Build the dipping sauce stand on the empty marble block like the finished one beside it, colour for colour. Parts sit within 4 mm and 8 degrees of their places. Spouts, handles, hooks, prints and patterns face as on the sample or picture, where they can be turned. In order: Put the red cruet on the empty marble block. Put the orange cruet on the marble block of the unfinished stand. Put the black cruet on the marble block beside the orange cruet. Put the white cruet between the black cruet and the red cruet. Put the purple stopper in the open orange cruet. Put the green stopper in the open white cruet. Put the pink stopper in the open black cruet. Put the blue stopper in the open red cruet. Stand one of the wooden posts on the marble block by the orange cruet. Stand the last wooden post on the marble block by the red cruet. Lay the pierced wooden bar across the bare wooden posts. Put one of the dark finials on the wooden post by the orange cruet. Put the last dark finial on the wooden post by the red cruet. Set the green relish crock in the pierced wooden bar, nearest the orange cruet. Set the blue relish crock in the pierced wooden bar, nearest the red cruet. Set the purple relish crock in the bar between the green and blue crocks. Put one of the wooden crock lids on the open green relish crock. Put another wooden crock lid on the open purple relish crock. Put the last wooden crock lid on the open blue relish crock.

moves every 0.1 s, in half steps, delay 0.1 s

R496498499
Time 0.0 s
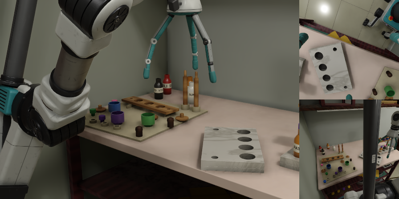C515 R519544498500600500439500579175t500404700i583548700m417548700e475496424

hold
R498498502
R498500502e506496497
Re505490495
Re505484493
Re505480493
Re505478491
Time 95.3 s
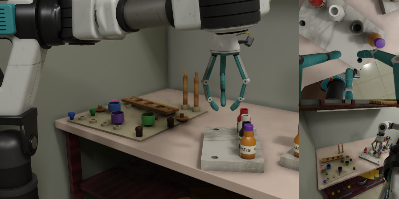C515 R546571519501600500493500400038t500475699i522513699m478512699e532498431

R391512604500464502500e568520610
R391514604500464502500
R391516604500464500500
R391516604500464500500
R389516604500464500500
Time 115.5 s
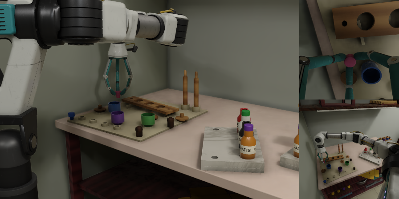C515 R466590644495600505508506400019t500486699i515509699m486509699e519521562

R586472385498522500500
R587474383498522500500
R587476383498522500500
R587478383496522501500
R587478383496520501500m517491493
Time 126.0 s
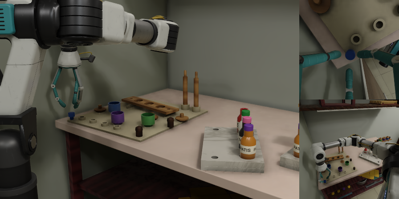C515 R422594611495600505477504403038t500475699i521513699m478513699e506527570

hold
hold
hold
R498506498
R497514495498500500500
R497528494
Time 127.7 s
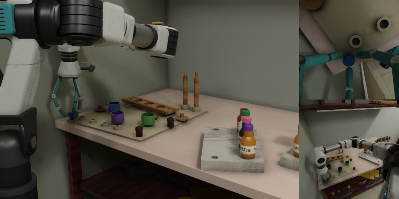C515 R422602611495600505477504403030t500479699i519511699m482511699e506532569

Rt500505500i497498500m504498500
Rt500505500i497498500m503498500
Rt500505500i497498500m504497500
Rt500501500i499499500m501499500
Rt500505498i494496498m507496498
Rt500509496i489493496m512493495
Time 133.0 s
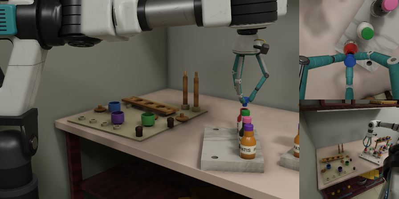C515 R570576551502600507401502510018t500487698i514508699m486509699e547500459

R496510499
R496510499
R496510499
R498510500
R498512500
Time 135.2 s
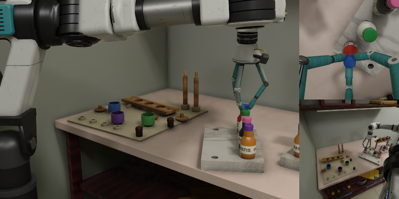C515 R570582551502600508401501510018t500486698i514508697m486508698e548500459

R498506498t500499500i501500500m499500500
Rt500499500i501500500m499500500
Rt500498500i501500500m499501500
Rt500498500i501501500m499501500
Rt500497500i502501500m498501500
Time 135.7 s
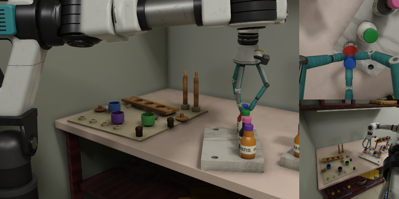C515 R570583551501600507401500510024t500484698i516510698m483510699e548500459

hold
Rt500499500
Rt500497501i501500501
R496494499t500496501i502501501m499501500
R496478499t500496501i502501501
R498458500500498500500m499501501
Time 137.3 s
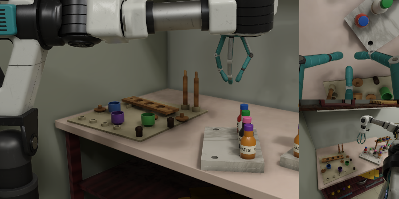C515 R561564576501600505404502472029t500478699i518510699m482510699e553507485

R446478634496452499500e494526649
R446480634498452500500
R446480634498452498500
R446480634498450498500
R446482634498452498500
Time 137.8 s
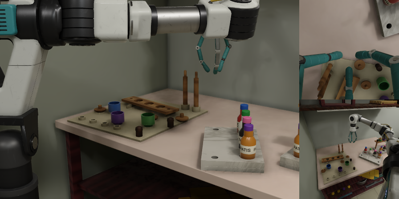C515 R552561600500600502416501445031t500478699i519511700m481511700e551510509

R446484632498452500500
R452490619498458500500
R458494601498462500500
R471506567500472498500
R483518536500480498500
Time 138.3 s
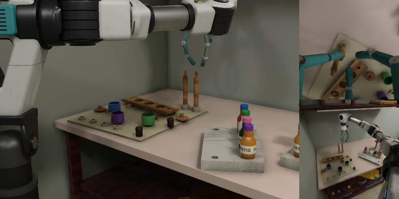C515 R542559625499600500438499422031t500478699i519511700m481511700e540510538

R492518513
hold
hold
hold
hold
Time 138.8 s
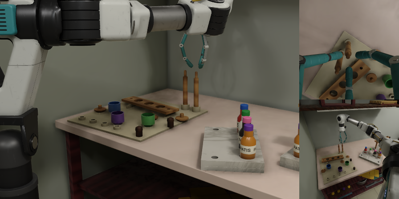C515 R542562627500600500441500419031t500478699i519511700m481511700e539510540

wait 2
R494512499500496500500
R492528501502492500500
R490552503502488500500
R492570501502486498500
R494584499500488498500
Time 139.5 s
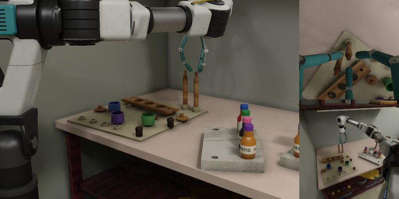C515 R541567628499600501445500417031t500478699i519511700m481511700e539512539

R496594497
R498598498500496500500
R498596498
R498582498
R496564497
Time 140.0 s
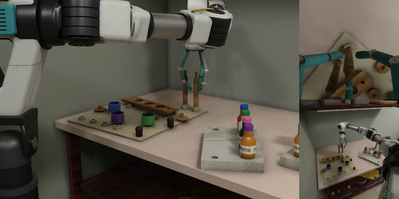C515 R541586628500600500449500414031t500478699i519511700m481511700e539519538

R496540497
hold
hold
Rt500502500i497498500m503499500
Rt500505500i495497500m505497500
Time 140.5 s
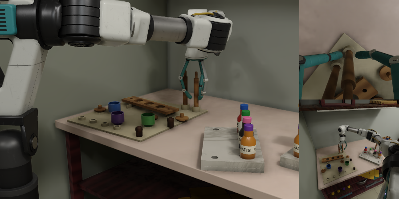C515 R541593628500600500449500414030t500478699i518510700m482511700e539522537

hold
Rt500504500i495497500m505497500
Rt500504500i495497500m505497500
Rt500504500i495497500m505497500
Rt500501500i499499499m501499499
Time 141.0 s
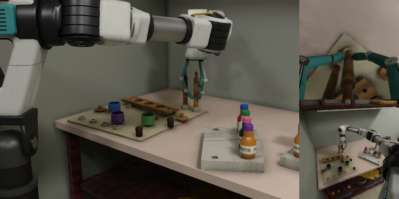C515 R541593628500600500449500414016t500484700i512507700m488507700e539522537

Rt500504498i494497497m506496497
Rt500508497i488494495m512494495
Rt500510497i487493495m513493495
Rt500509497
hold
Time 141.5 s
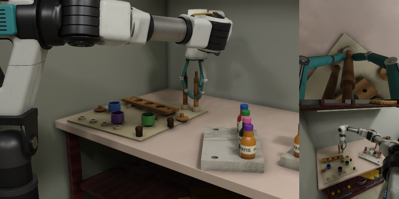C515 R541593628500600500449500414014t500486699i511506699m489507699e539522537

hold
hold
hold
R496494497
hold
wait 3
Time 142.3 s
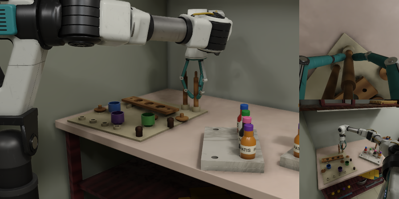C515 R541593628500600500449500414014t500486699i511506699m489507699e539522537

R498476498t500513495i481489492m518489492
R498454498t500517494i477486489m523486489
R496428497i476486489
R497416492500502500500t500517494m523485489
R496426471
R497444447500504500500
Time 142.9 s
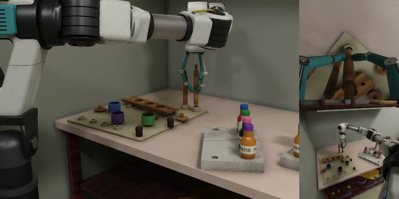C515 R541584627500600501449500414013t500486698i510506699m489506699e540519537

R496464409500506500500
R496476378500506500500
R495486356500508500500
R495490346
R495494344498508502500
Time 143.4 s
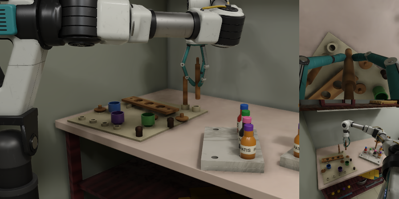C515 R541577611500600501446501416013t500486698i510506699m489506699e547517522

R495496344498506502500
R495498344498508502500
R493500344498508502500
R493500344498508502500
R493502344498506502500
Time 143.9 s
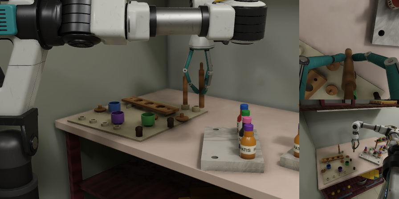C515 R540577578500600501441501419013t500486698i510506699m489506699e553508486

R493502344500506502500e473438341
R495502344500508502500e462440346
R495502346500508502500
R493502346500508502500
R493504346498508502500
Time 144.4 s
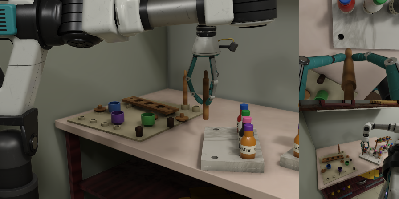C515 R540578548500600501437501422013t500486698i510506699m489506699e546496455

R493504346e417452355
R495506346498506502500e406458360
R495506346500506502500e395470365
R495508356500508502500e394476377
R493510372e399484395
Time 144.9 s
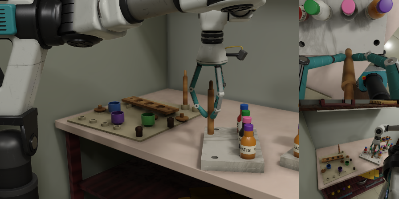C515 R540579521499600501434500425013t500486698i510506699m489506699e532488433

R495520406500506500500e427494430
R498528441
R498524471498502500500
Ri477485489m524486489
hold
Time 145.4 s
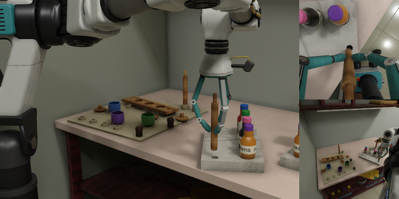C515 R539583502499600501431500427013t500486698i510506699m489506699e518486418

hold
hold
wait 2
R497498504
R499500504
hold
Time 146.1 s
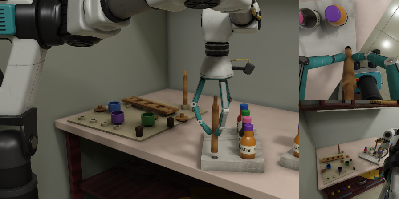C515 R539584502499600500431500427012t500486698i510506699m490506699e518486419

hold
R497498504
hold
hold
hold
R498506502
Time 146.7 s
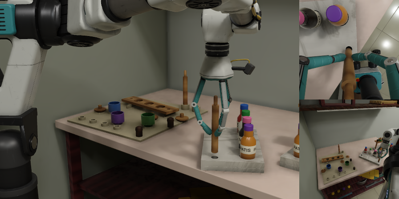C515 R539584502499600500431500427012t500486698i510506699m490506699e518486419

R498514502498500500500
R498520502
R498518502
R498516502
R498512500
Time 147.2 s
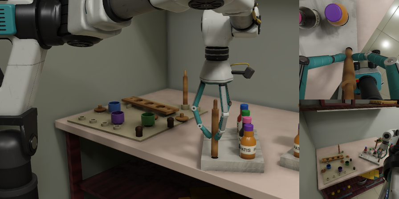C515 R539588502499600500431499427012t500486698i510506699m490506699e520487420

R498508500
hold
R498502502
hold
Ri476486489m523485489
hold
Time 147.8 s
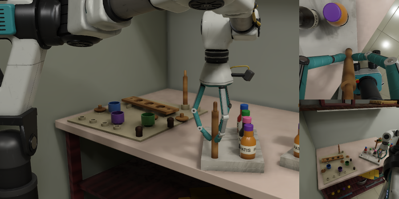C515 R539589502499600500431499427012t500486698i510506699m490506699e520487421

hold
R498506502
R498512502
R498518500
R498520500502500502500
R498522500
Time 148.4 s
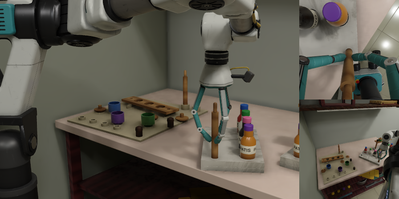C515 R539590502499600500431499427012t500486698i510506699m490506699e521487421

R498524500e507516505
R500526500e509516505
R500528500e509516505
R500526498
R500524498
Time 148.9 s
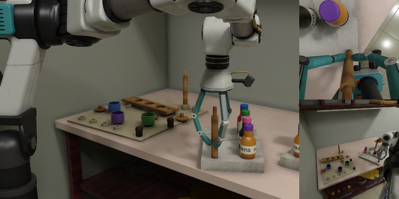C515 R539592502498600500431499427012t500486698i510506699m490506699e521488421

hold
R500520500
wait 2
R500512500
R498504500
hold
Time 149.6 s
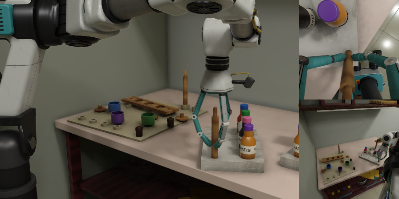C515 R539593502498600501431499427012t500486698i510505698m490506698e521489421

R498504502
hold
hold
hold
Rt500509497i488493495m512493495
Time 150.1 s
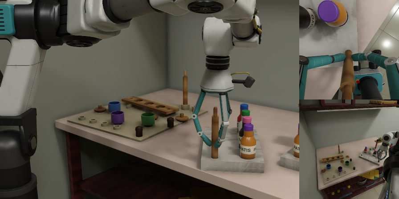C515 R539592502498600500431499427013t500486698i510506698m489506698e521488421

Rt500499500i499500500m500500501
Ri501500500m499500500
Rt500499500i501501500m499501500
Rt500499500i502501500m499501499
Rt500498500i502501500m498501500
Rt500497500i502501500m498501500
Rt500498500i503502500m497502500
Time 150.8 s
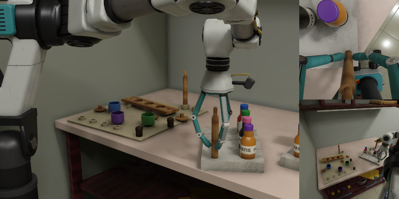C515 R539593502498600500431499427020t500482698i513508699m486508699e521489421

R498486500i504502500m497502500
R498468500t500500501m497502501
R498438500t500499501i502501501e485490490
R498406502e480484487
R498380502e474478484
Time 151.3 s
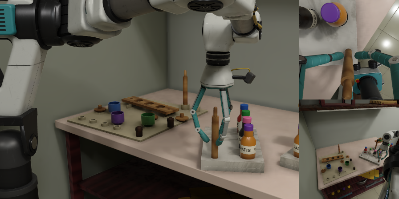C515 R539588502498600500431499427027t500480699i517510699m483510700e520487420

R498362502e474472486
R495370503e479474491
R495392507e490478501
R495424522500498500500e510486515
R497454540
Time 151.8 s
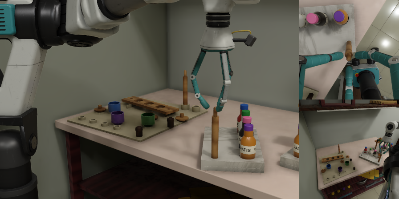C515 R539565503498600500431499427028t500480699i517510700m482510700e515482417

R495474570500496500500
R492486604500494500500
R490490630500492500500t500498500i502501500m499501500e604508609
R488492646500492500500e612520630
R488494650500492500500e606530638
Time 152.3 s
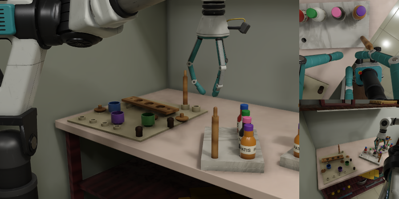C515 R538560522498600500434499425030t500478699i519511700m482511700e530481433

R488494650500492500500m499500500e598538640
R488494650500492498500e589552647
R488494650502492498500e579566650
R486494649502492498500e568580655
R486494647502492498500e555594661
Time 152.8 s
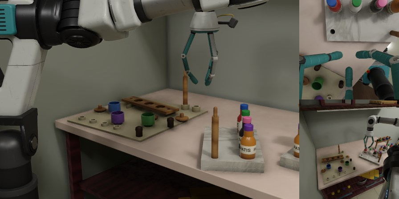C515 R537559551499600500439499421031t500478699i519511700m481511700e548492463

R486494647500492498500
R486496647500492498500
R486496647500492498500
R486494647502492500500e491588668
R486494645502492498500e478566663
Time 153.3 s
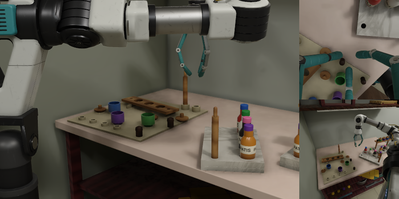C515 R535559580499600500443499418032t500478699i519511700m481511700e552513497

R486494645502492498500e472532648
R484496645500492498500e465506643
R486494647500492498500e460480634
R488494648503492496500e454472629
R488494646503492496500e447466626
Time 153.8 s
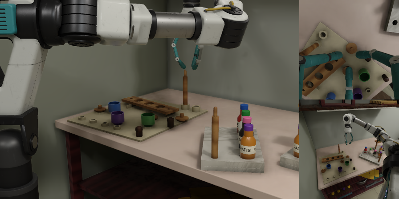C515 R533558606498600499447498415032t500478699i519511700m481511700e547517521

R489498640503492496500e442466617
R490498634502492498500e434470614
R491506610
R494518576502496498500
R496522542
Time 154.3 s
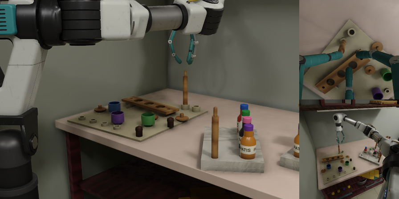C515 R531559633499600499451499413032t500478699i519511700m481511700e535510545

R498516516502498498500
hold
hold
hold
hold
hold
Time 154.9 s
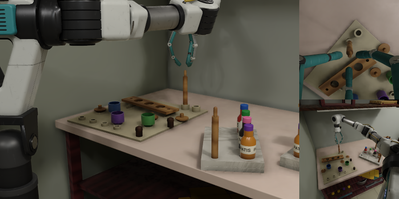C515 R531562636500600500452500412032t500478699i519511700m481511700e532511549

hold
R497496495
R497496494
hold
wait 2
R496512497
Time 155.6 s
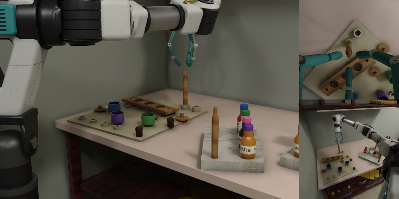C515 R531562636500600500452500412032t500478699i519511700m481511700e533511549

R494530497
R496554497
R496574497
R496588497
R496596497
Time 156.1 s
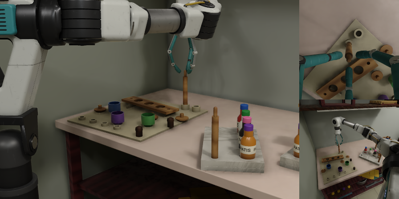C515 R531572636500600500452500412032t500478699i519511700m481511700e533515548

R498598498
R498594498
R498580498
R499562496
R496538497
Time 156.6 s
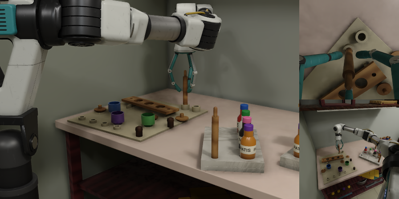C515 R531590636500600500452500412032t500478699i519511700m481511700e533523546

R496518497502500498500
hold
Rt500502500i497498500m503499500
Rt500505500i495497500m505498500
Rm505498500
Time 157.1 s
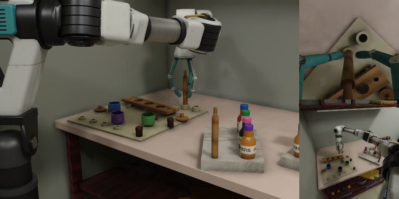C515 R531593636500600501452501412026t500480699i517510700m483510700e534524546

Rt500505500i495497500m505497500
Rt500505500i495497500m504497500
Rt500505500i495497500m504497500
Rt500501500i499499500m501499500
Rt500504498i494496497m507496497
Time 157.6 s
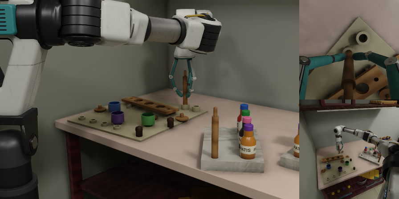C515 R531593636500600501452501412016t500486700i512507700m488507700e534524545

Rt500508497i488493495m512493495
Rt500510497i487493495m513493495
Rt500509497m512493495
hold
Ri488493495
